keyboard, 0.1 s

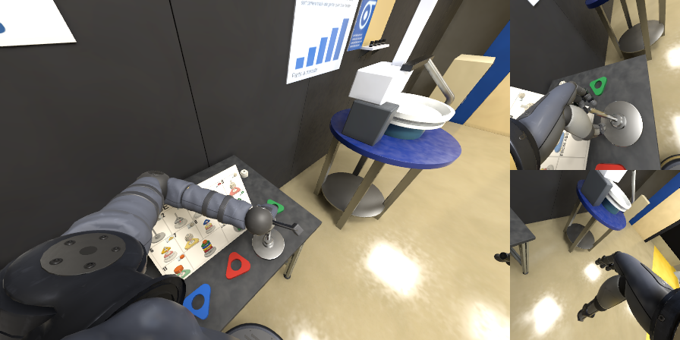R 463 350 80, 0 100 0, 50 0 87, 96, tips 15 -12 123, 21 106 124, 4 106 125, -13 107 122, -28 104 102. L 55 586 336, 1 100 0, -29 0 -96, 25, tips 15 -19 125, 15 -75 125, 6 -43 74, -10 -41 66, -22 -40 59. Base. Head 30 42. Camera 737, 0 67 74, 100 0 0

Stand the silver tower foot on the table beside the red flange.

R> s1 L> thumb 0 1 -1 middle 0 0 1 little 1 1 1
